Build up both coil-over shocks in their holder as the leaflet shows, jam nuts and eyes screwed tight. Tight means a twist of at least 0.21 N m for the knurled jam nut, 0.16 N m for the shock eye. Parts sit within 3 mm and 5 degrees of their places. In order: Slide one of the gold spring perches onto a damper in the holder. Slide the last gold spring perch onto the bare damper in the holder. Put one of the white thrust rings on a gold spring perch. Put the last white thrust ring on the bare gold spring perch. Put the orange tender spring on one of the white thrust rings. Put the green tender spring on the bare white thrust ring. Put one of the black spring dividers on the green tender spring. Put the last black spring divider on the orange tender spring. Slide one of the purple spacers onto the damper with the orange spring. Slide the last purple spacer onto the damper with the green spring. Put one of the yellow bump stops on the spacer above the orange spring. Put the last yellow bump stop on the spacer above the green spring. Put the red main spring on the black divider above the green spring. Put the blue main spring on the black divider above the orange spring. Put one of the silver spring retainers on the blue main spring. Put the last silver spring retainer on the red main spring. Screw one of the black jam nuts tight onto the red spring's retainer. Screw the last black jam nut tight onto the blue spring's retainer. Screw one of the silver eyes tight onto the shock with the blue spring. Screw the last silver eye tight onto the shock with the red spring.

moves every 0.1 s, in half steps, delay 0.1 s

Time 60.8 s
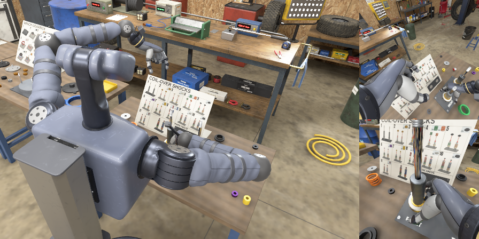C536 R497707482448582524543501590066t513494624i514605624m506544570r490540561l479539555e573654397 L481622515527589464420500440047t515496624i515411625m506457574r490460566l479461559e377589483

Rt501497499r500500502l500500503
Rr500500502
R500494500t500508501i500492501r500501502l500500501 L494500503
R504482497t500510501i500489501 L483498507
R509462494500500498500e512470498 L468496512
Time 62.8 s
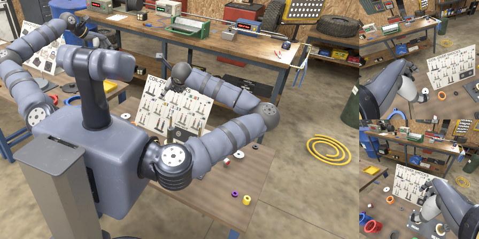C536 R490630482455587521543500590048t515504624i516590625m506544575r490540566l479539560e570607410 L412621544540589479453501412047t515496624i515411625m506457574r490460566l479461559e342602467

R426470550499500496500 L419502535500490502500
R423504556e426478566 L430504529500494502500
R427534558500500498500 L447504522
R437556554500500498500 L466506514
R444572551500500498500 L483504509
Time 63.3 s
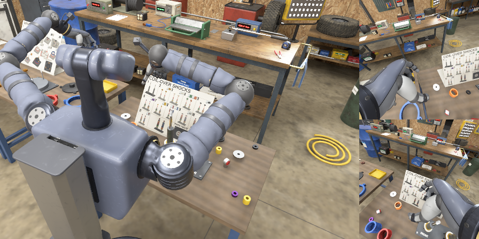C536 R470626496458588520543500590048t515504624i516590625m506544575r490540566l479539560e551600428 L391622553542589483461501408047t515496624i515411625m506457574r490460566l479461559e340604467

R452582547500500498500 L494500503
R457588544e458540536
R461592542e459542532
R466594539e461550529
R470598536e466554524 L500500500
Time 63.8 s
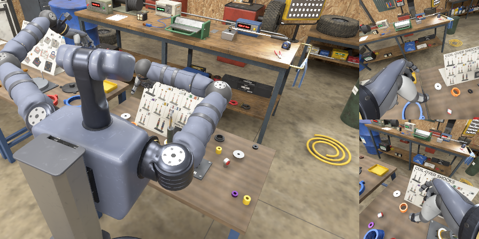C536 R456648509459589519543500590048t515504624i516590625m506544575r490540566l479539560e537609440 L389622554541589483460500408047t515496624i515411625m506457574r490460566l479461559e340605467

R472600536
R474600535
R477602531
R479604528e467602506
R483604527e464612500
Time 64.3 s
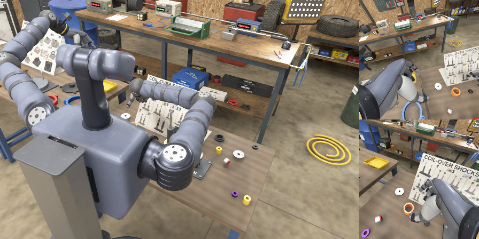C536 R448675519459589519543500590048t515504624i516590625m506544575r490540566l479539560e527626446 L389622554541589483460500408047t515496624i515411625m506457574r490460566l479461559e340604467

R486606525e462604493
R487600521e464582490
R491592516
R496574511
R499550504
